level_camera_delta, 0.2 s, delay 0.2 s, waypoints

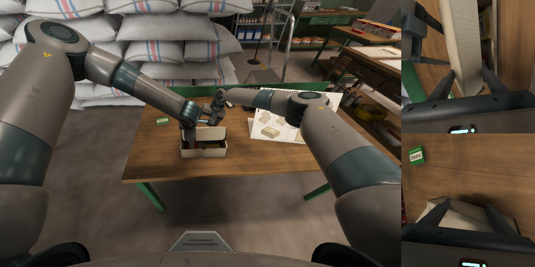R 10 622 583, -41 91 -2, 91 41 5, 100. L -48 548 472, -2 91 42, 5 42 -91, 77. Base. Head 0 49. Camera 675, 0 76 66, 100 0 0

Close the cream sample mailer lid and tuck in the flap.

R500499501500500500500 L499507496494500500489 B499501500 E499500
